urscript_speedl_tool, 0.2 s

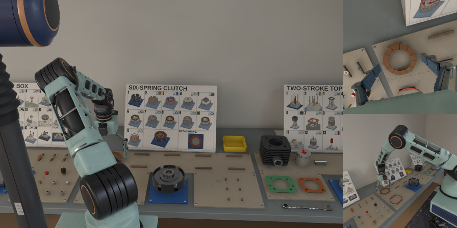R -283 796 1139, -1 100 0, 100 1 -7, 128. Base. Camera 824, -1 47 88, 100 2 0

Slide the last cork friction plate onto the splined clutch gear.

speedl(in_tool([0.000, -0.001, 0.035, 0.00, 0.00, -0.04]), a=5)
rq_move(18)
set_base([0.000, 0.000, 0.00])
